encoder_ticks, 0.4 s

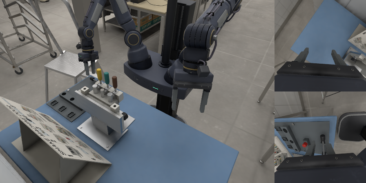R joints 46 8 31 125 -12 32 79, 379 -270 66, 26 22 -94, -96 0 -26, 34. L joints -12 10 -18 83 -26 68 28, 496 366 267, 29 17 -94, 50 -86 0, 80. Torso joints 500. Base. Camera 942 491 710, -60 -45 -66, -60 80 0
2571,2139,2399,3472,1916,2416,2943,34,1912,2165,1845,2990,1752,2819,2364,80,500,0,0,2048

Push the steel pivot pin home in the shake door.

2578,2162,2401,3479,1890,2392,2957,34,1912,2165,1845,2990,1752,2819,2365,80,500,0,0,2048
